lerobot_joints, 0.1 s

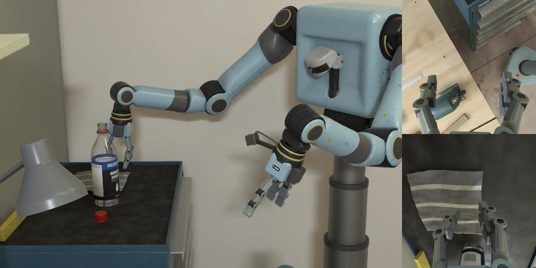R joints 34 28 67 20 -98 -60, 543 -491 60, 9 -8 -99, -74 66 -12, 38. L joints 42 13 76 34 -104 113, 607 254 154, 21 -37 -90, -94 -32 -9, 104. Torso joints 631. Camera 1569 1301 732, -58 -77 -27, -79 61 -2
{"right_j1.pos": 34.3, "right_j2.pos": 28.1, "right_j3.pos": 67.3, "right_j4.pos": 20.1, "right_j5.pos": -97.7, "right_j6.pos": -59.9, "right_grip.pos": 36, "left_j1.pos": 41.5, "left_j2.pos": 12.5, "left_j3.pos": 75.6, "left_j4.pos": 34.0, "left_j5.pos": -104.4, "left_j6.pos": 112.5, "left_grip.pos": 100, "t1.pos": 631.3}

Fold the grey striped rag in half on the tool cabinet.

{"right_j1.pos": 34.9, "right_j2.pos": 26.9, "right_j3.pos": 65.3, "right_j4.pos": 19.7, "right_j5.pos": -97.7, "right_j6.pos": -59.9, "right_grip.pos": 32, "left_j1.pos": 41.5, "left_j2.pos": 12.5, "left_j3.pos": 75.5, "left_j4.pos": 34.0, "left_j5.pos": -104.4, "left_j6.pos": 112.5, "left_grip.pos": 100, "t1.pos": 631.3}
